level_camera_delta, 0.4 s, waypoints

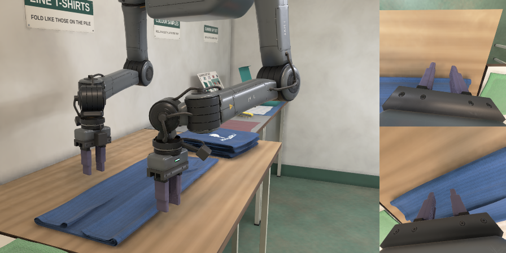R -282 338 967, -2 100 -2, 61 3 79, 37. L -48 344 747, 0 100 0, -55 0 -83, 36. Base. Camera 423, 0 21 98, 100 0 0

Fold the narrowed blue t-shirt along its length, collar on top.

R453521346503477498500 L377516483500484501499 B500500500
